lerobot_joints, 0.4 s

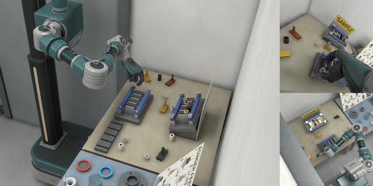R joints 86 25 -98 125 46 -98 110, 444 18 98, 0 0 -100, 98 -18 0, 31, tips 14 24 125, 24 70 126, 6 70 125, -10 40 66, -21 39 60. Torso joints 633. Base. Camera 909 -1338 1170, -24 74 -63, 94 34 5
{"j1.pos": 85.9, "j2.pos": 25.5, "j3.pos": -97.8, "j4.pos": 125.4, "j5.pos": 46.4, "j6.pos": -97.9, "j7.pos": 110.3, "grip.pos": 33, "thumb_x.pos": 14.4, "thumb_y.pos": 23.8, "thumb_z.pos": 124.7, "index_x.pos": 23.7, "index_y.pos": 69.7, "index_z.pos": 125.7, "middle_x.pos": 6.3, "middle_y.pos": 70.5, "middle_z.pos": 125.3, "ring_x.pos": -9.7, "ring_y.pos": 40.3, "ring_z.pos": 65.7, "little_x.pos": -21.4, "little_y.pos": 38.6, "little_z.pos": 59.8, "t1.pos": 632.9, "forward.pos": 0.0, "left.pos": 0.0, "turn_left.pos": 0.0}

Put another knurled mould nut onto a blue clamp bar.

{"j1.pos": 89.9, "j2.pos": 30.7, "j3.pos": -97.3, "j4.pos": 108.6, "j5.pos": 56.0, "j6.pos": -61.3, "j7.pos": 58.9, "grip.pos": 33, "thumb_x.pos": 14.4, "thumb_y.pos": 24.3, "thumb_z.pos": 124.5, "index_x.pos": 23.7, "index_y.pos": 69.8, "index_z.pos": 125.7, "middle_x.pos": 6.3, "middle_y.pos": 70.8, "middle_z.pos": 125.3, "ring_x.pos": -9.7, "ring_y.pos": 40.3, "ring_z.pos": 65.5, "little_x.pos": -21.2, "little_y.pos": 38.6, "little_z.pos": 59.8, "t1.pos": 633.7, "forward.pos": -0.1, "left.pos": -0.1, "turn_left.pos": 0.0}
